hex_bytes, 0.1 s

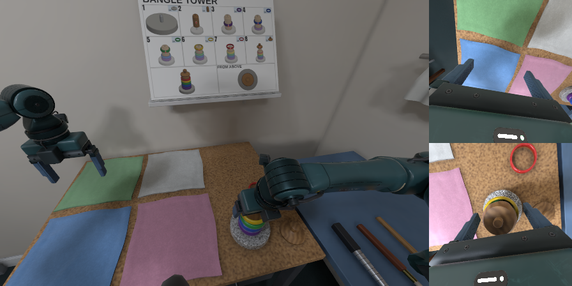R 109 407 261, -7 94 33, 98 0 21, 94. L -376 326 315, 0 100 0, 98 0 21, 110. Base. Head -12 35. Camera 1307, 0 57 82, 100 0 0

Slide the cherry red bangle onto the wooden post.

8498047687F77A37FC24E800800800800800800000800800800800800
